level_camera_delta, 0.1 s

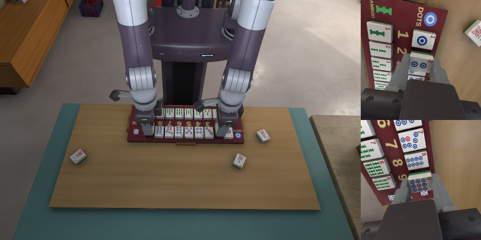R -86 629 396, 0 100 -1, -1 -1 -100, 39. L 151 630 396, 0 100 0, -1 0 -100, 39. Base. Camera 710, 2 83 56, 100 -3 0

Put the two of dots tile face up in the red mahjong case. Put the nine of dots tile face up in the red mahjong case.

R500505501500500500490 L499505500500500500462 B500500500
